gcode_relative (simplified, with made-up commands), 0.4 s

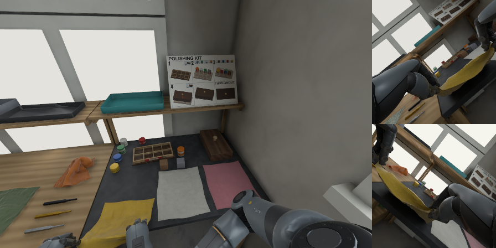R 409 30 113, 53 -4 -84, 84 -7 54, 0, tips 16 39 124, 24 52 125, 6 53 126, -13 47 121. L 454 224 130, 49 -23 -84, -76 36 -54, 0, tips 17 -40 123, 24 -51 125, 6 -49 126, -13 -47 121. Base. Head -25 32. Camera 131 -38 721, 77 -36 -53, -42 -91 0

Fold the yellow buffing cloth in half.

T1 G91 G1 X-5.5 Y-0.5 Z9.4 A0.2 B1.9 C0.1 S0.0
T2 G91 G1 X-7.1 Y2.2 Z13.1 A0.9 B1.6 C0.0 S0.0
